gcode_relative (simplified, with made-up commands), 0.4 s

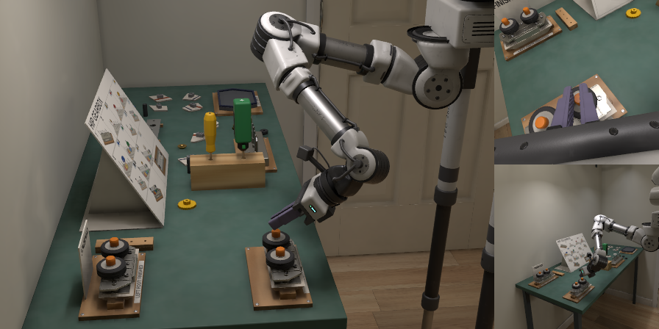R 607 206 112, 72 -28 -63, -35 -94 1, 10. Base. Camera 750 1412 781, -6 -91 -41, -100 8 -1

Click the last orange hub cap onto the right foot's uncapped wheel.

G91 G1 X-0.1 Y-0.2 Z-1.4 A0.0 B0.0 C0.0 S0.0
